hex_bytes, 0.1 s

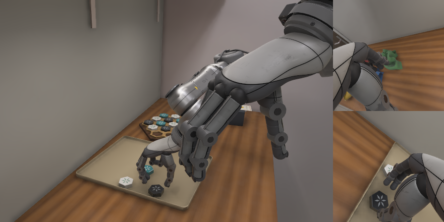R -9 465 659, 0 100 0, -93 0 36, 48, tips 13 19 134, 26 83 136, 7 83 135, -10 44 71. L 92 163 293, 0 100 0, 95 0 32, 104, tips 9 10 133, 25 -112 135, 6 -113 135, -11 -113 131. Base. Camera 514, 2 36 93, 100 -4 0

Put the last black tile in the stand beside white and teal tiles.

7FA80185D80080080089D800800800800800800800800800800800800800800800800800800000800800800800800800800800800800800800800800800
